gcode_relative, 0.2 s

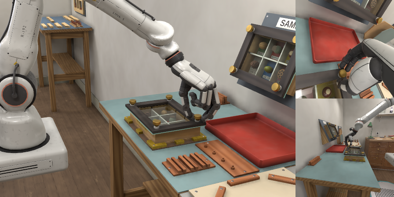R 622 -143 92, -1 -1 -100, 77 -64 0, 31, tips 21 40 176, 33 93 178, 9 93 178, -14 57 94, -31 55 85. Base. Camera 13 -1145 555, 37 87 -33, 92 -39 1

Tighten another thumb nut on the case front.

G91 G1 X-0.1 Y0.8 Z0.0 A0.0 B0.0 C0.0 S31.8
